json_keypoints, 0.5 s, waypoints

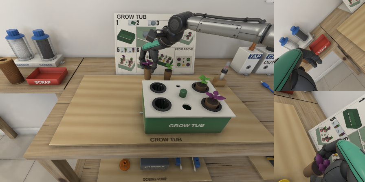R 673 -112 105, 0 1 -100, 84 55 1, 30, tips 15 23 124, 24 68 126, 6 68 125, -9 41 59, -21 40 54. L 458 380 232, 0 1 -100, -99 17 0, 68, tips 15 -5 124, 24 -88 126, 6 -88 125, -10 -40 66, -22 -39 59. Base. Head -6 29. Camera 174 -9 390, 77 -9 -63, -10 -100 2
{"right": {"points": [672.9, -112.7, 224.7, 652.7, -125.3, 104.5, 694.2, -98.0, 104.9], "thumb": [14.8, 23.1, 124.4], "index": [24.2, 67.7, 125.6], "middle": [6.3, 68.0, 124.9], "ring": [-9.4, 40.7, 59.5], "little": [-21.3, 40.3, 53.6]}, "left": {"points": [458.3, 379.0, 352.3, 415.1, 387.9, 232.4, 501.8, 373.0, 232.3], "thumb": [15.0, -5.3, 124.3], "index": [24.1, -88.3, 125.7], "middle": [6.1, -88.1, 125.2], "ring": [-10.2, -39.9, 65.7], "little": [-21.7, -39.1, 59.4]}, "base": [0.0, 0.0, 0.000], "head": [-0.099, 0.500]}

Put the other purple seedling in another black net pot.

{"right": {"points": [604.9, -116.7, 301.7, 590.8, -125.7, 181.6, 620.1, -106.6, 181.8], "thumb": [14.8, 31.1, 123.4], "index": [23.6, 63.2, 124.7], "middle": [6.2, 65.8, 124.0], "ring": [-10.4, 41.1, 58.1], "little": [-21.3, 41.1, 52.9]}, "left": {"points": [457.6, 379.1, 352.5, 414.5, 388.0, 232.5, 501.0, 373.1, 232.5], "thumb": [15.0, -5.7, 124.3], "index": [24.1, -88.4, 125.7], "middle": [6.1, -87.5, 125.2], "ring": [-10.2, -39.8, 65.7], "little": [-21.4, -39.1, 59.5]}, "base": [0.0, 0.2, 0.000]}
